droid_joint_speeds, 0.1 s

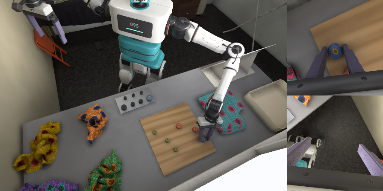R joints -12 131 32 96 -48 98 -155, 385 -356 424, 0 0 -100, 0 -100 0, 128. L joints 71 82 -99 87 -109 43 42, 470 584 28, 37 17 -91, 43 -90 0, 40. Torso joints 382. Base. Camera 858 283 954, -50 -14 -85, -34 94 5

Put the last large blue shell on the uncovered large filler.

[0.01, -0.01, 0.00, 0.01, 0.00, 0.00, 0.00, 0.00, 0.15, 0.15, 0.14, 0.18, 0.05, 0.28, -0.09, 0.69, 0.001, 0.000, 0.000, 0.00]
